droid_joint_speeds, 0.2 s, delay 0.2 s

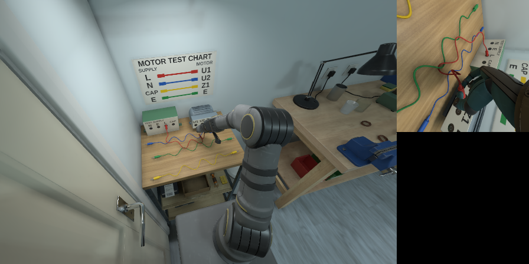R joints 28 29 23 112 70 7 -161, 563 -42 75, 49 -44 -75, 43 87 -23, 3, tips 15 27 90, 17 48 92, 6 37 53. Torso joints 572. Base. Head -14 48. Camera 16 139 693, 65 -17 -74, -25 -97 0

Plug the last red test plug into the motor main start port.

[-0.12, 0.40, -0.09, -0.54, -0.47, 0.51, -0.04, 1.00, 0.000, 0.000, 0.000, 0.000, 0.000, 0.000, 0.000, 0.000, 0.000, 0.000, 0.000, 0.000, 0.00, 0.00, 0.00]
